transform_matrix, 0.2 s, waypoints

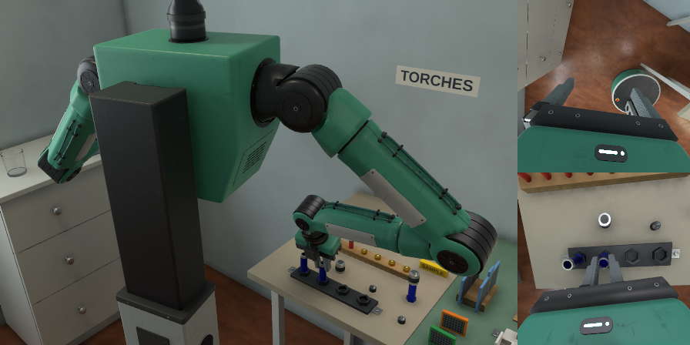R 260 -221 850, 32 -4 -95, -14 -99 0, 19. L 453 479 993, 0 0 -100, 0 -100 0, 110. Base. Camera -763 -580 1661, 79 42 -44, 45 -89 -4
right matrix: 0.937 -0.137 0.321 0.260 -0.129 -0.991 -0.044 -0.221 0.324 0.000 -0.946 0.850; gripper: 0.019
left matrix: 1.000 0.000 -0.002 0.453 0.000 -1.000 -0.001 0.479 -0.002 0.001 -1.000 0.993; gripper: 0.110
base: 0.000 0.000 0.000

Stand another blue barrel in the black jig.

right matrix: 0.938 -0.137 0.320 0.260 -0.129 -0.991 -0.044 -0.222 0.323 0.000 -0.946 0.849; gripper: 0.034
left matrix: 1.000 0.000 -0.003 0.453 0.000 -1.000 -0.002 0.479 -0.003 0.002 -1.000 0.993
